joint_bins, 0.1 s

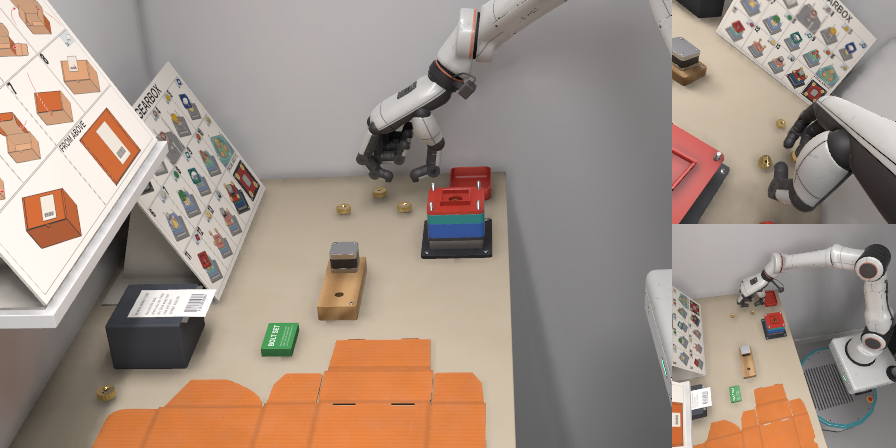R joints 47 23 100 36 44 -91, 570 -373 853, 2 0 -100, 100 -1 2, 14, tips 25 42 155, 24 92 156, 9 62 105, -14 57 94, -31 56 85. Torso joints 405. Base. Camera 423 1433 1677, 13 -89 -44, -99 -11 -9

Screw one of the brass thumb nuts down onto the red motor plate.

128 128 130 131 126 126 25 128 128 128 128 128 128 128 128 128 128 128 128 128 128 128 128 128 128 128
